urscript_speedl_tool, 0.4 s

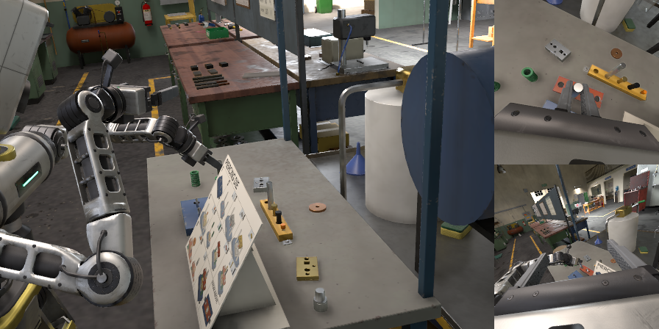R -226 227 1044, 38 7 92, 92 4 -38, 110. L -133 559 1425, 63 71 31, 44 0 -90, 16. Base. Camera 703, -3 37 93, 100 9 0

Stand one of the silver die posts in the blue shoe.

speedl(in_tool([0.000, 0.000, 0.000, 0.00, 0.00, 0.00]), a=5) # right
rq_move(0) # right
speedl(in_tool([-0.109, -0.094, -0.084, 0.00, 0.00, 0.00]), a=5) # left
rq_move(254) # left
set_base([0.000, 0.000, 0.000])
